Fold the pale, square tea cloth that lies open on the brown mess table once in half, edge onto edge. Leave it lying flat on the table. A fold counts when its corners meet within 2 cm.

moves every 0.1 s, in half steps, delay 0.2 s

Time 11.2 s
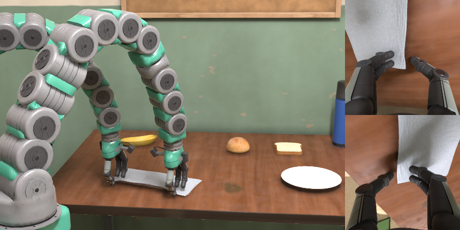C516 R503681665504600508541491591050t500464645i512531647m488533647e478556641 L451681688504600508459509409052t500535646i512466647m488466647e417560664

R493516485485500507500e498516528 L493516483485500507500i500499500
R502512494e505514518 L496512494492500503500
R508504495496500500500e506506506 L494506500
R510502495 L490502505
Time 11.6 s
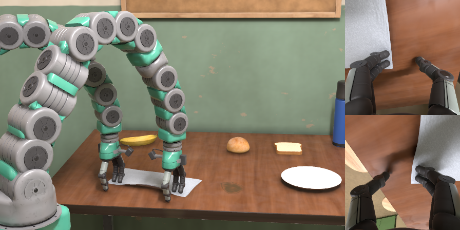C516 R501683662499600499541501591056t500463646i512536646m488536646e477558646 L449683685500600499459499409055t500537646i512464647m488464646e417561670

R510502495 L488500505
R510492497 L492492505
R508476497 L494476502
R506450494 L494450500
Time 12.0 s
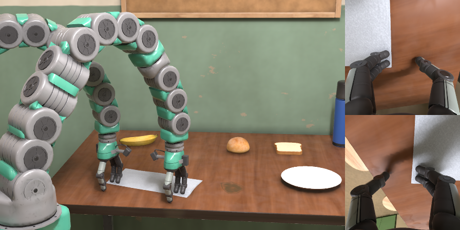C516 R503682661500600499541502591056t500463646i512536646m488536647e478557645 L447682686500600499459499409055t500537646i512464647m488464646e416560671

R503426490 L490426497
R501414486 L487412493
R503410486 L489410493
R503424488 L492422495
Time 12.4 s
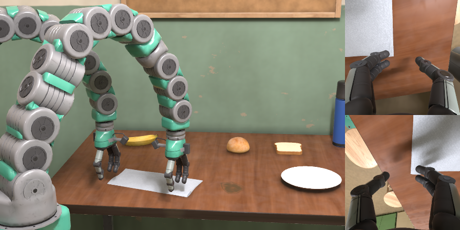C516 R504668659500600499541501591056t500463646i512536646m488536647e473547640 L445668685500600499459499409055t500537646i512464647m488464646e409549668

R504440494 L494438496
R502462498 L498464498
L498488498
hold
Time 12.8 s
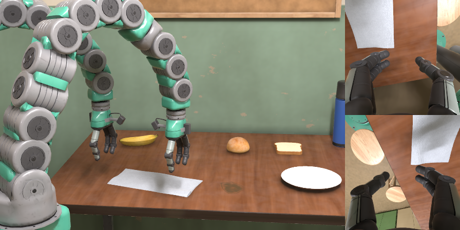C516 R504654657500600498541501591056t500463646i512536646m488536647e469538634 L444654684500600499459499409055t500537646i512464647m488464646e403541665

hold
hold
R500498500
hold
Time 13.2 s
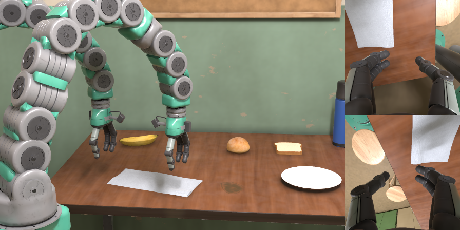C516 R504655657500600498541502591056t500463646i512536646m488536647e469538635 L444654684500600499459499409055t500537646i512464647m488464646e403541665

hold
hold
hold
hold
